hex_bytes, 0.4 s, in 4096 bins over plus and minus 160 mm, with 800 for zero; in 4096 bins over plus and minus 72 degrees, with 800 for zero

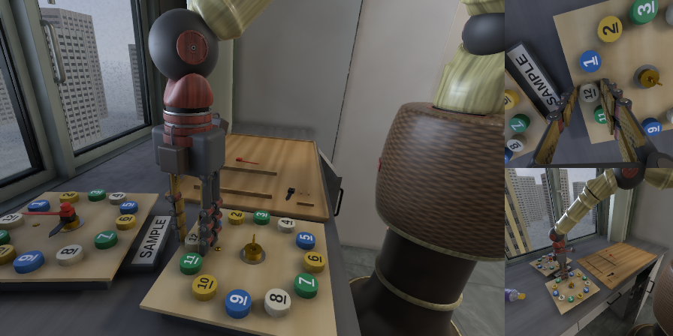R -82 268 341, 0 100 0, 93 0 -37, 40. Base. Camera 334, 2 39 92, 100 -5 0

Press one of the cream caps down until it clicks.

8138017E4800800800B1E800800800
